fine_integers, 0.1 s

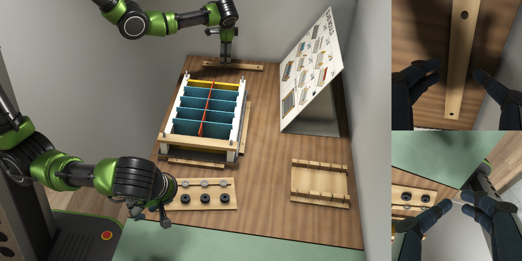R 494 -296 1001, -33 26 -91, -79 -60 12, 12, tips 0 -15 145, 12 14 146, -12 14 147. L 582 582 902, 2 -3 -100, -4 100 -3, 46, tips 0 32 145, 12 -32 146, -12 -31 146. Base. Camera 730 -963 1833, -13 75 -64, 99 17 0
49414,-29629,100141,-26619,13636,6447,1214,0,-1518,14512,1151,1411,14637,-1152,1401,14650,58222,58189,90198,-637,31211,-505,4649,0,3221,14522,1151,-3161,14616,-1152,-3116,14645,0,0,0

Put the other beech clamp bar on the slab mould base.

49411,-29651,100138,-26612,13628,6453,1208,0,-1475,14512,1152,1363,14628,-1151,1401,14639,57828,58544,89847,-431,31395,-393,4671,0,3226,14517,1152,-3204,14616,-1151,-3064,14637,5,2,-1
